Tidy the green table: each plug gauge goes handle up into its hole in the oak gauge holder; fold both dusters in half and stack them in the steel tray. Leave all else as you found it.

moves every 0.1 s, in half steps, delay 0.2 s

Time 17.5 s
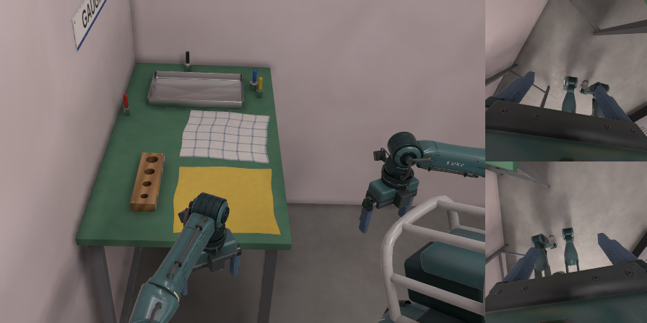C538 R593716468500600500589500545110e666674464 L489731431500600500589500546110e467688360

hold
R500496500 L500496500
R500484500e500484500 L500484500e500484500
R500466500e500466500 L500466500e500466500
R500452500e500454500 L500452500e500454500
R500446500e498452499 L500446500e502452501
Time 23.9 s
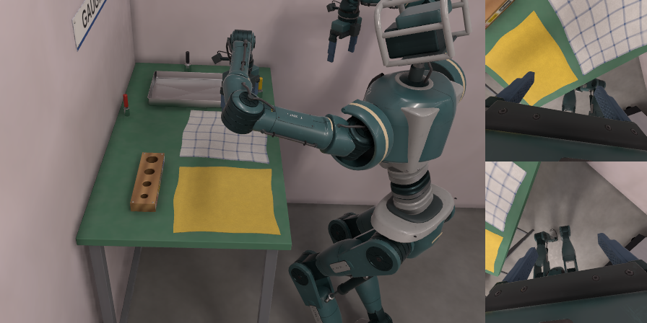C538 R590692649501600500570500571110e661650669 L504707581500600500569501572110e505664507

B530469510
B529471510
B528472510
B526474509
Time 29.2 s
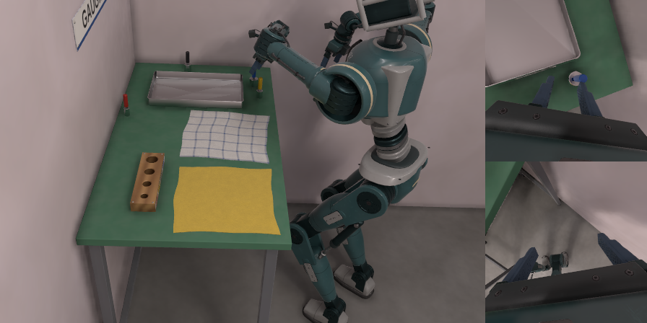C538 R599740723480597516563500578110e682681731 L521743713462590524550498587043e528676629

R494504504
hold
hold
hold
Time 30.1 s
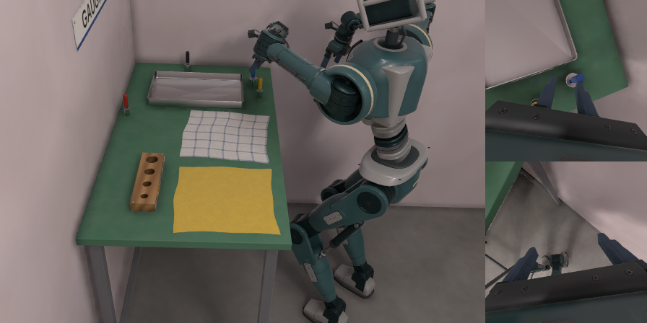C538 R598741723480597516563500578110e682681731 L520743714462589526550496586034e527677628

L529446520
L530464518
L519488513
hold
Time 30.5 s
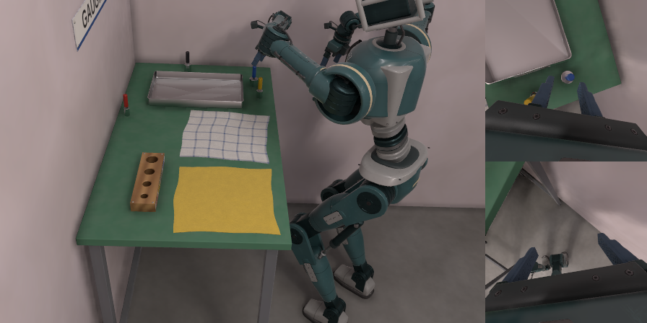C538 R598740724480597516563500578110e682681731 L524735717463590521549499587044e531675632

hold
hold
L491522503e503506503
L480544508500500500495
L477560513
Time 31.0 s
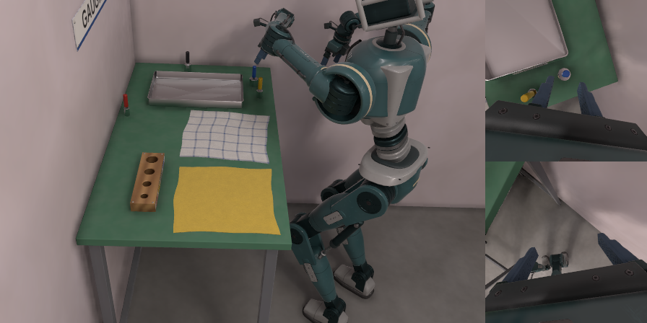C538 R598741724480597516563500578110e682681731 L525734718463591521549500587044e534674633

L476562515500500500490
L479554512
L482540509
L490522505
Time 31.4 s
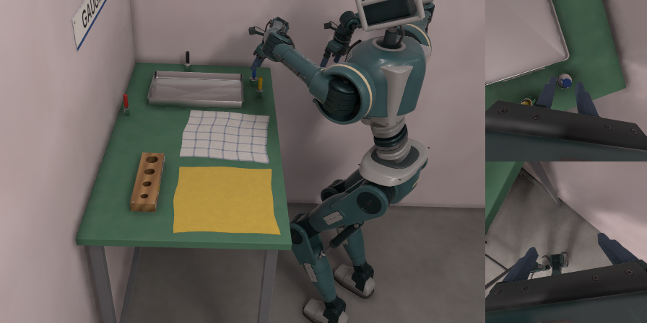C538 R598741724480597516563500578110e682681731 L521745721463591521549500587034e535682636

hold
L500500500
hold
L500500500500500500466
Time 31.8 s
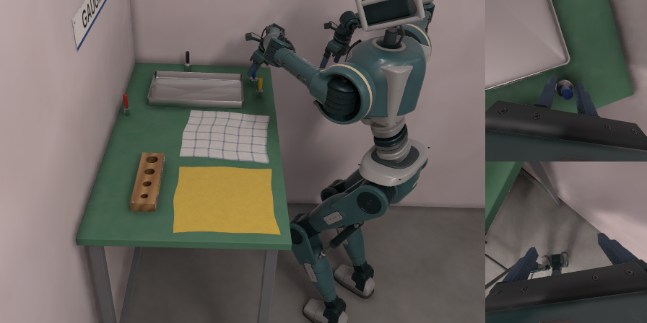C538 R598741724480597516563500578110e682681731 L518751722463591521549500587034e537686637

hold
hold
hold
hold
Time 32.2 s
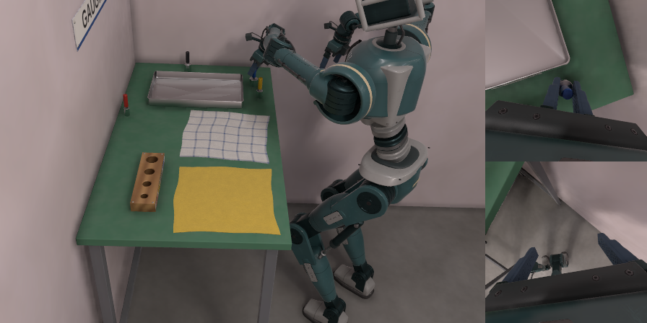C538 R598741724480597516563500578110e682681731 L518751722463591521549500587018e537686637

hold
L498496499
L498474499
L496448494
L484432472500498500500e468446470
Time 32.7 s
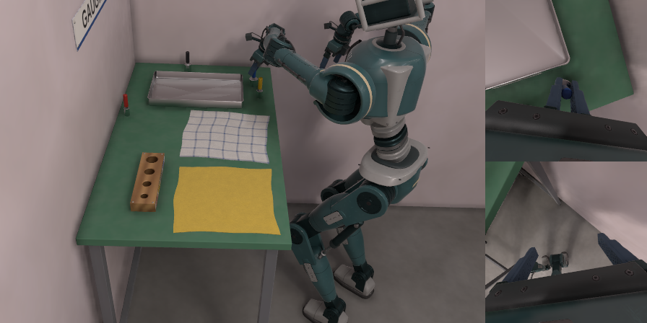C538 R598741724480597516563500578110e682681731 L518750722463591521549500587016e536686637

L469432446
L452452421500496500500
L446480407500494500500
L444496402498494499500e432472412
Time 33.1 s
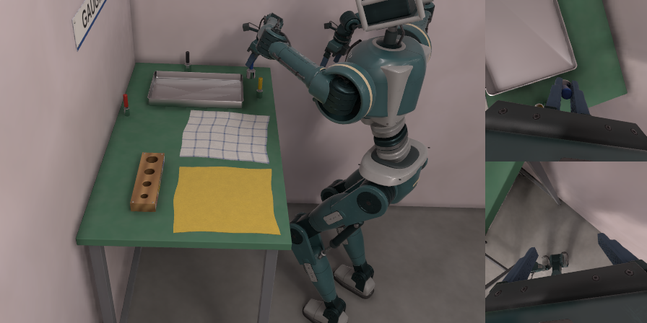C538 R598741724480597516563500578110e682681731 L514737714463590521548500588016e530676631

L444500400498494499500e443472412
L443500399500494500500e448480409
L442500401500494500500e455486407
L442500401498494499500e462490405
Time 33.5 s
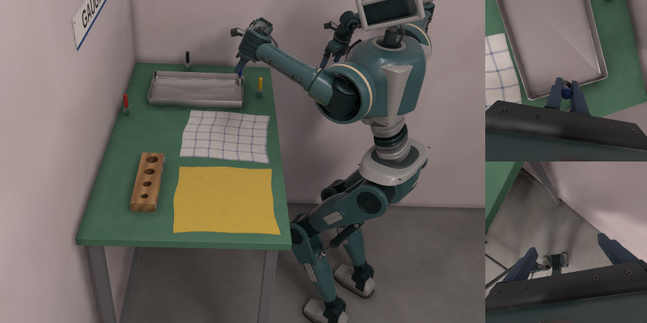C538 R598741724480597516563500578110e682681731 L502736693462590519545500590016e515669613

L442500401498494499500e468494405
L442500401e474496405
L442500401500496500500e479500403
L444498402500494500500e486502403
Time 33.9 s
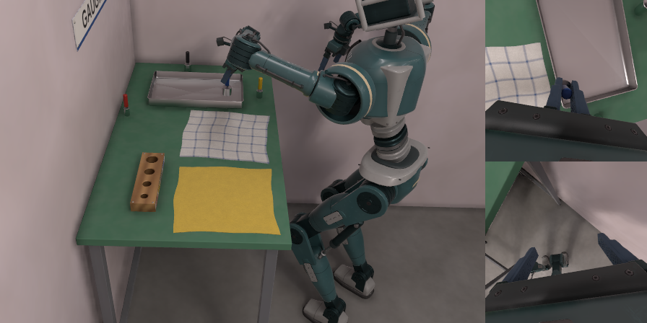C538 R598741724480597516563500578110e682681731 L490736672461591517541500591016e507667593

L444498402500494500500e492506409
L444500402500494500500e498508409
L442500401500494500500e504508411
L443498404500494500500
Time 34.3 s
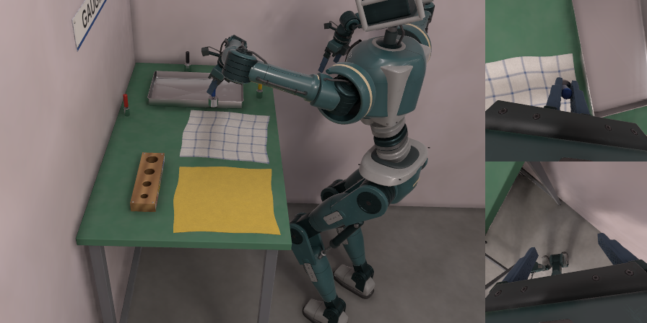C538 R598741724480597516563500578110e682681731 L478736651461591516538500593016e504668572

L443498404
L443498404497496501500
L443498404497494501500
L444498402500494500500e522518432
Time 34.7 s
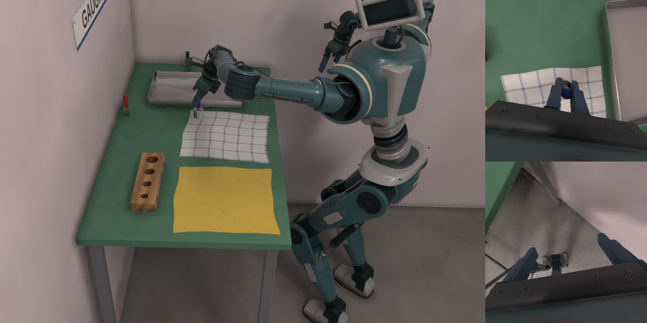C538 R598741724480597516563500578110e682681731 L466736630461591515535500594016e505671553

L444498402500494500500e526514435
L444498402500494500500
L443498404500494500500
L441500403500494500500
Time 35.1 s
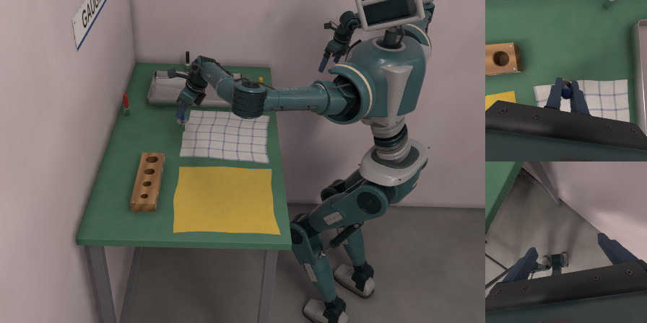C538 R598741724480597516563500578110e682681731 L454736609460591513531500595016e510675538

L443498404
L446498409499496502500
L450498414499494502500
L463498433
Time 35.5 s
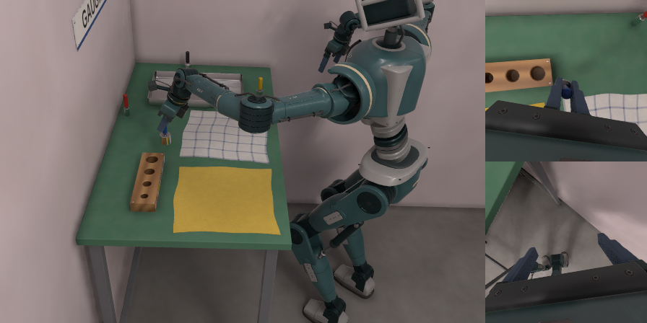C538 R598741724480597516563500578110e682681731 L442736588460591512528500596016e515680528

L475498454500498500500
L487498477500498500500
hold
hold
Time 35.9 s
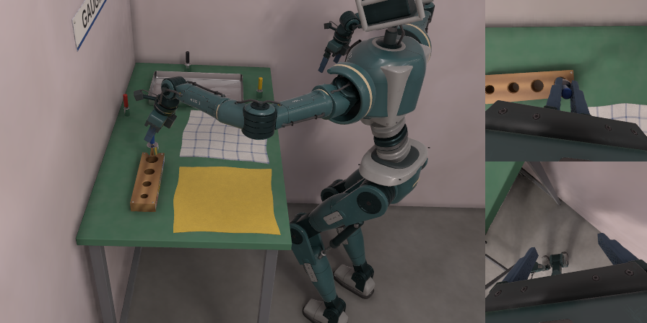C538 R598741724480597516563500578110e682681731 L434737575459591511525500597016e517682525

hold
hold
L499514502e499492504
L499530504e496496505
L497530501
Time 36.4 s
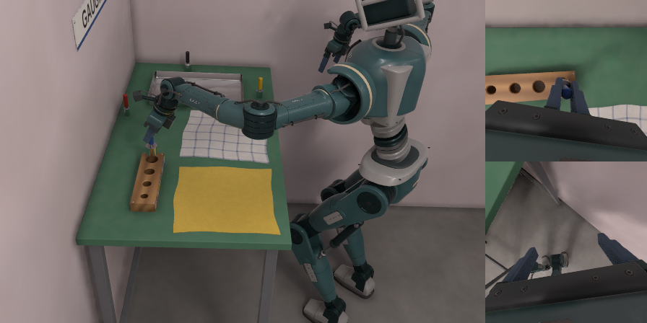C538 R598741724480597516563500578110e682681731 L434737575459591510525500597016e517682525

L500524500
L502520501
L502522501
L500526500
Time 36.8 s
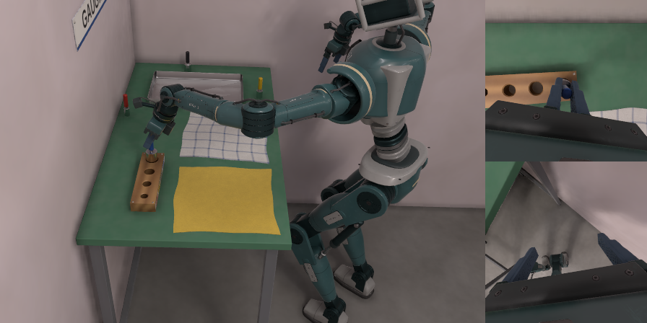C538 R598741724480597516563500578110e682681731 L434743575459591510525500597016e516682526

L500526500
hold
L500502500
hold
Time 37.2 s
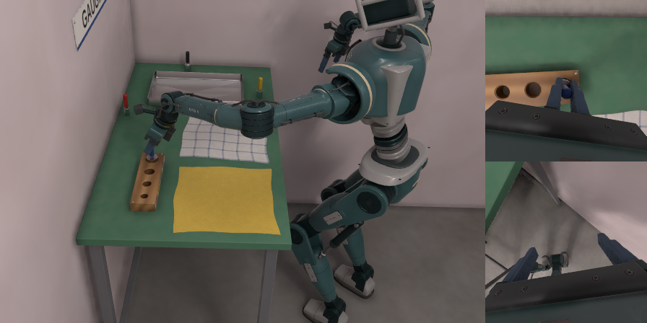C538 R598741724480597516563500578110e682681731 L434749575459591510525500597016e516683526

hold
L500500500500500500522
hold
hold
hold
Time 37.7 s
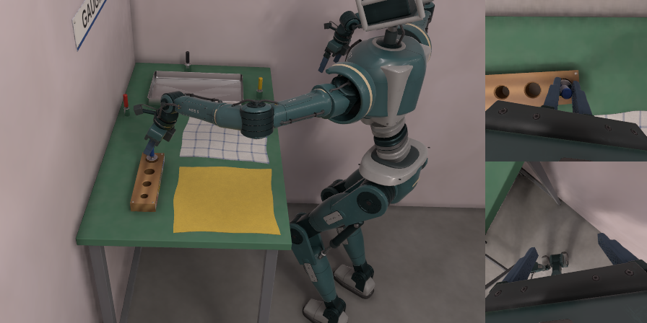C538 R598741724480597516563500578110e682681731 L434749576459591510525500597025e515683527

hold
hold
R487500494502498501489 L500488500
R463496484501494503500 L500464500
R435492473503488505474 L500438500
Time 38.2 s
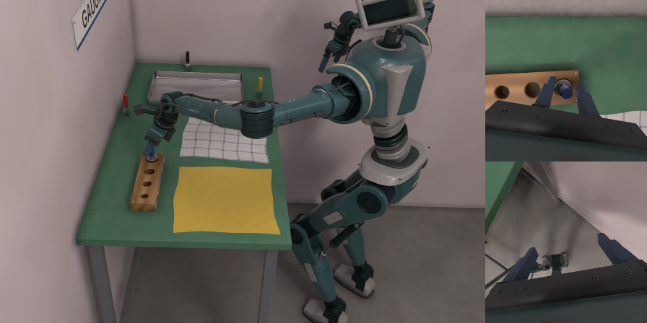C538 R598741724480597516563500578110e682681731 L434749576459591510525500597038e515683527

R411490463502484507500 L500416500
R399490456504482508472 L516410508500502500500
R395490453504480508500e387462509 L542422520499508497500
R393488453504480508472 L567444533497512495503
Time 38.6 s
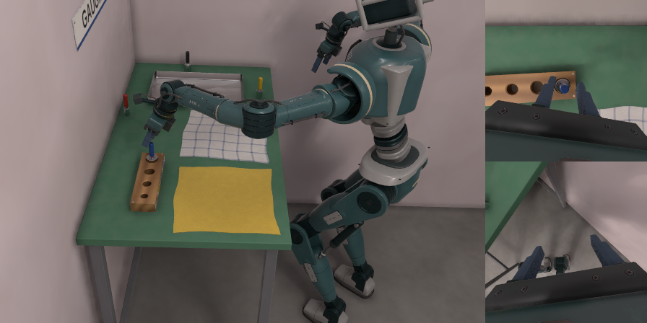C538 R585739719476596516557501582081e669676735 L434737576459591510525500597038e517682525

R393488453504480508500 L585468543496514494500
R393488453504480508500 L594484548496516494504
R395488453503480509500 L596490548498518493500
R397488456503480509500 L598490547498516493506
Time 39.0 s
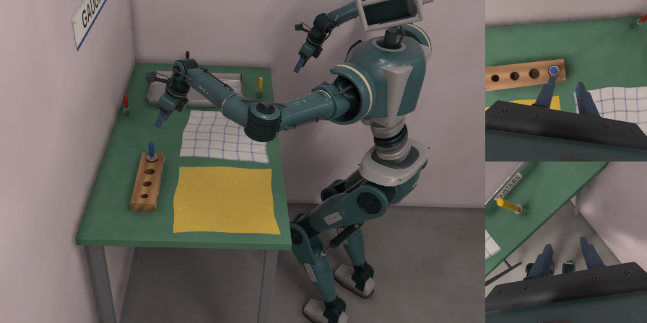C538 R563737709469594515544500590045e644669736 L447724582462592512532501595038e519682522

R400488457504480508500e413492471 L600490549496516492500
R415490464502484507500 L598490549496518492500
R437494473502488507500 L598490549497518491500
R463496484 L600490549497516491500
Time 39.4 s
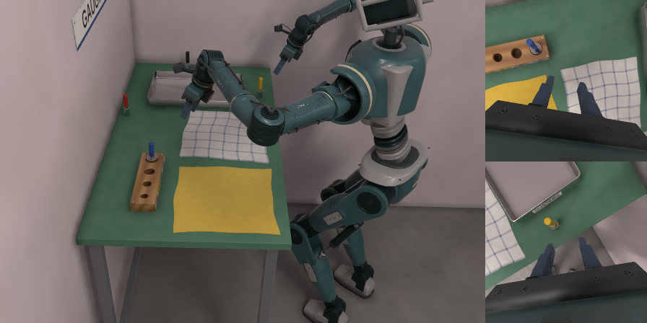C538 R541735699462592512531500595044e624668731 L467721592467593514543502590044e521683520

R485498495 L600488549498516493500
R496498501500498500500 L596490546498518493500e489472522
L593490545498516493500e485470527
L576492538498512493500e485474527
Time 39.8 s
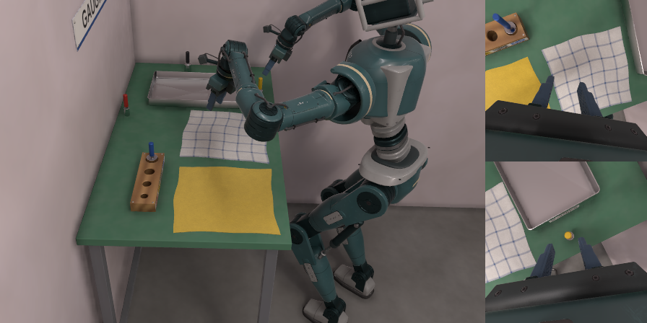C538 R532734695459591511526500597044e616668728 L487719602473595515554501584044e519680522

L558496528498510493500
L534498518
L514498509501504498500
hold
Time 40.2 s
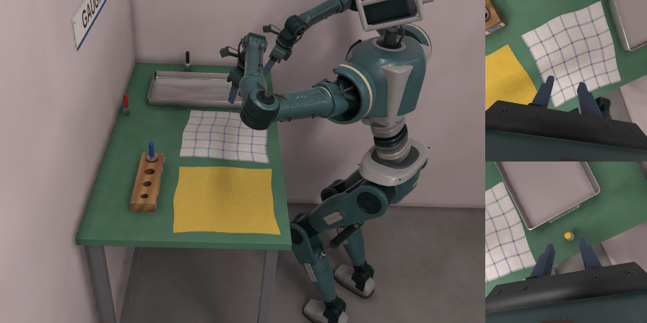C538 R532734695459591511525500597044e616668728 L503717610479596516562500579044e516675527

hold
R494526504
R488552511500500500497
R479570512
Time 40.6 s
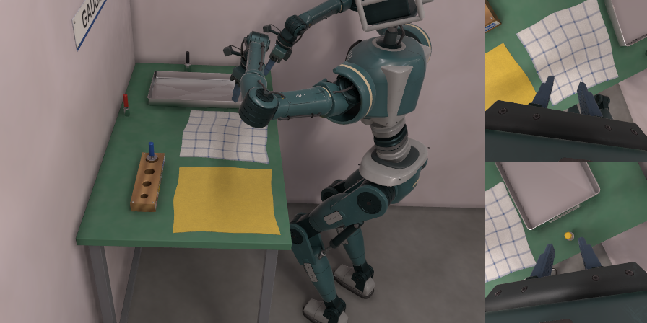C538 R532734695459591511525500597044e616668728 L505716611480596517563500578044e516674528

R473572510500500500493
R476562509
R481546506
R489524503
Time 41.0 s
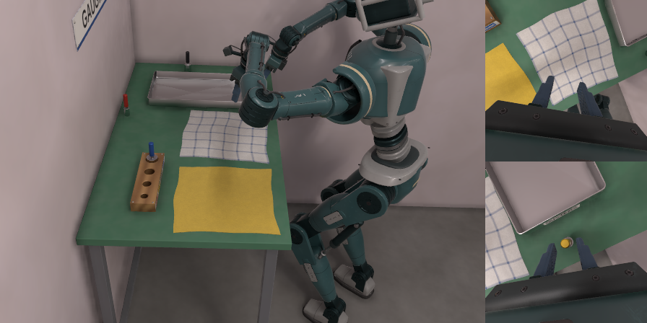C538 R528747697459591511525500597034e612675727 L505716611480596517563500578044e516674528

R496508499
hold
hold
R499500502500500500466
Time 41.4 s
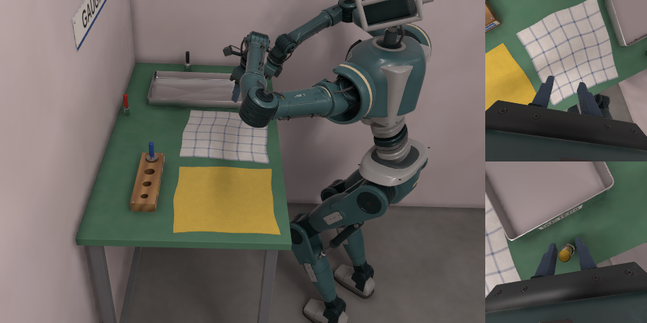C538 R525753698459591511525500597034e610679726 L505716611480596517563500578044e516674528

hold
R500500500
hold
hold
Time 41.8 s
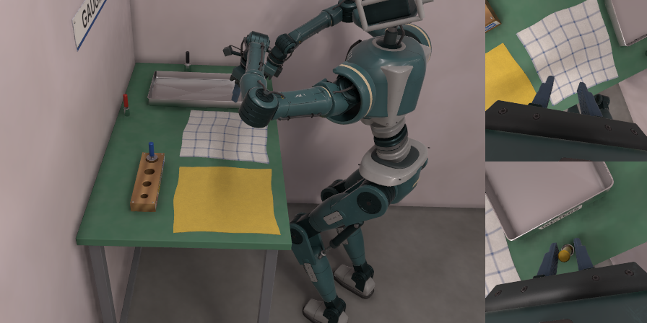C538 R525753698459591511525500597025e610679726 L505716611480596517563500578044e516674528

hold
R500496500
R500478500
R500454500
R500428500e513458500
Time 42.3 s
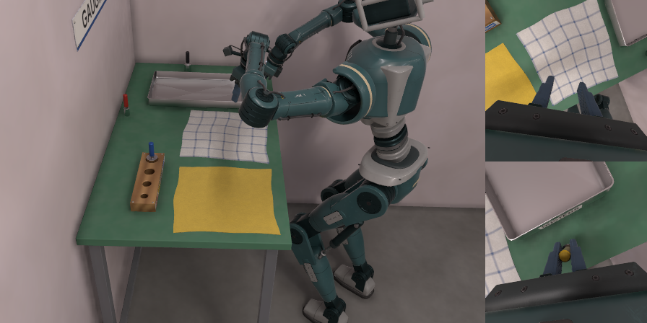C538 R525753698459591511525500597015e610679726 L505717611480596517563500578044e516674528

R500412500e515452499
R501408498e514454496
R501416498e514460496
R500434500e509472497
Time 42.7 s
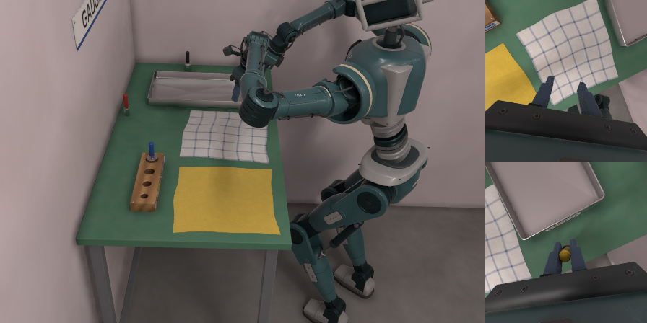C538 R525740698459591511525500597015e612672726 L505716611480596517563500578044e516674528

R499456502e507480498
R499478502
hold
hold
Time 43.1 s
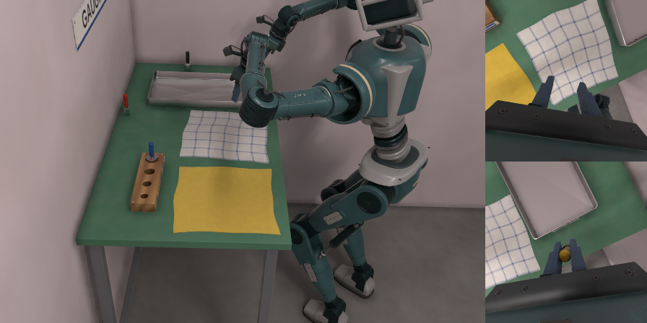C538 R525726698459591510525500597015e614665726 L505716611480596517563500578044e516674528

hold
B500501502
B502503510
B505507521
B508511532
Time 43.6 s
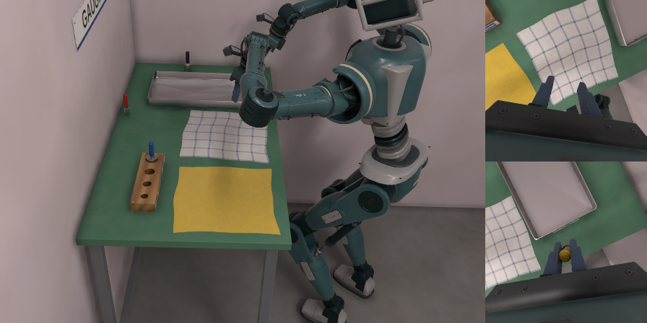C538 R525725698459591510525500597015e614665725 L505716611480596517563500578044e516674527

B511515542
B513518551
B514521560
B515523567
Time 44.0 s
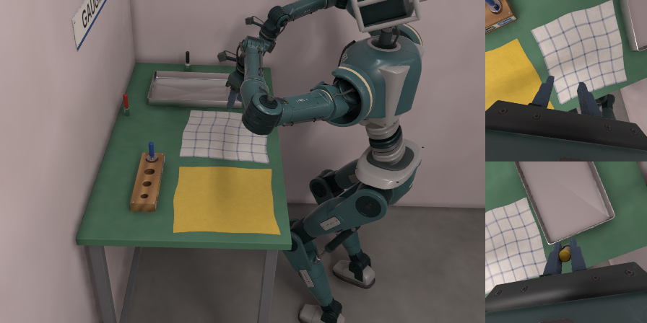C538 R512725687458591507516500599015e599665723 L500716599478596515556500583044e519674517

R501498498 B516525573
B517527577
B518528580
B519528581
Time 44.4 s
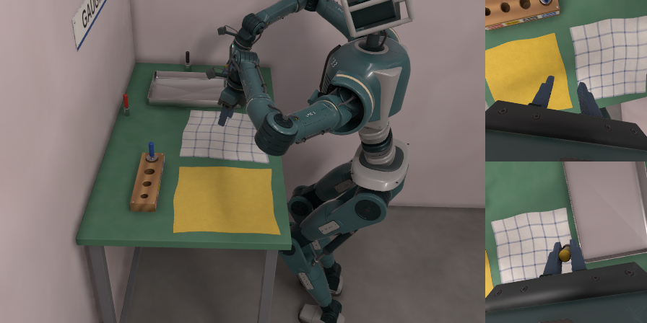C538 R488725660458591499497500600015e566665712 L493716572476596510539500592044e527674494

B518528580
B518528578
B517526575
B516524569
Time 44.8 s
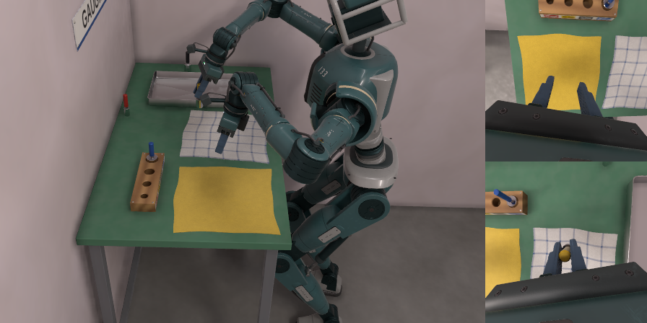C538 R466725621459591489473500596015e530665690 L492717537474596505516500599044e544674470

B514522563
B513519556
B511516547
B509512537
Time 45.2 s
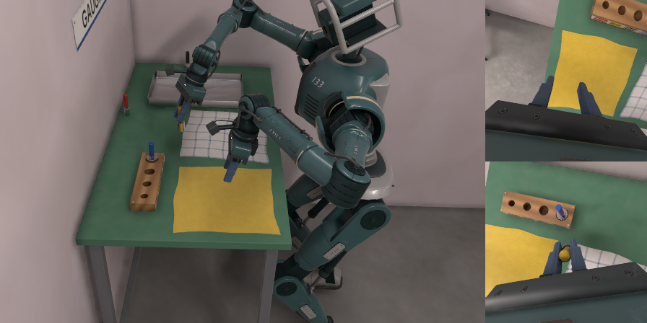C538 R456725584463591481454500589015e503665664 L499717506474596499495500600044e563674451

B506509526
B504505514
hold
hold
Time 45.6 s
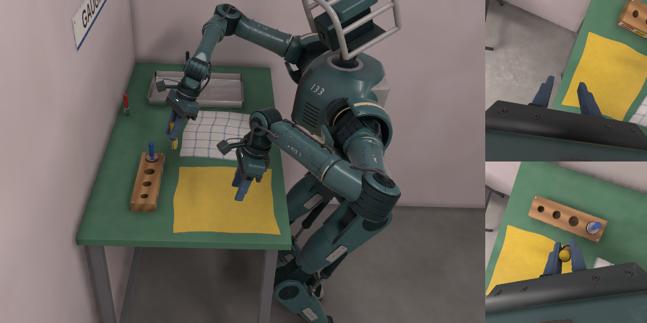C538 R453725562465591477444500583015e491665648 L505717490474596496483499599044e575674443

hold
hold
hold
hold
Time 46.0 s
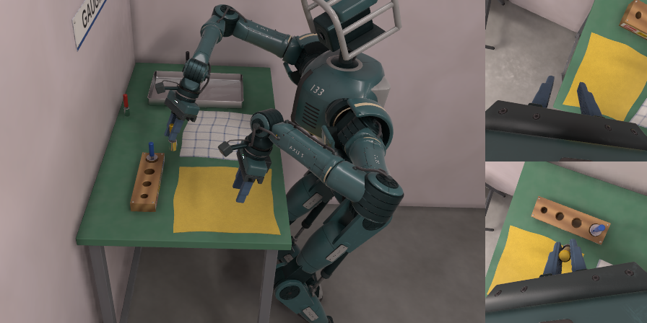C538 R453725561465591476443500582015e490665647 L505716490474596496483500598044e575674443

R485510487500508500500
R469522471500516500500
R456536454500522500500
R447542445500528500500
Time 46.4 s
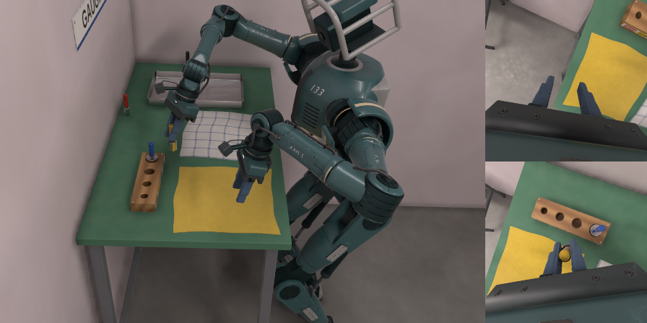C538 R452725560465591477445500583015e490665645 L505716490474596496483500598044e575674443

R443544443500530500500
R446540447499528502500
R459532459499522502500
R473520472497514501500
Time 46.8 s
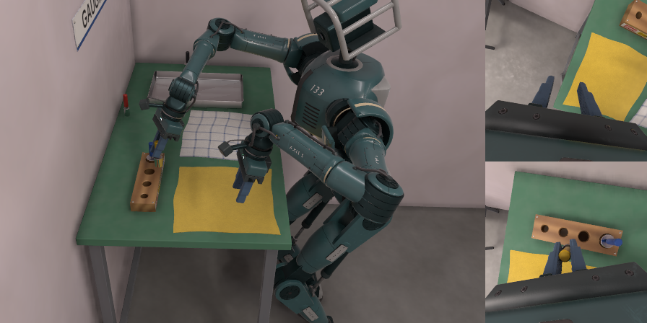C538 R441734549462591484462500592015e487671628 L505716489474596496483500598044e575674443

R485508487497508501500
hold
R500498500500500500500
hold
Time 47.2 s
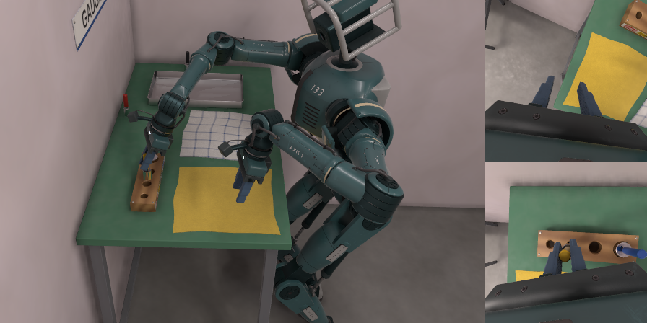C538 R435739543459591488473500596015e487676617 L505717489474596496483500598044e575674443

R500498500
R500502500
R496516505
R493530508
R493532508
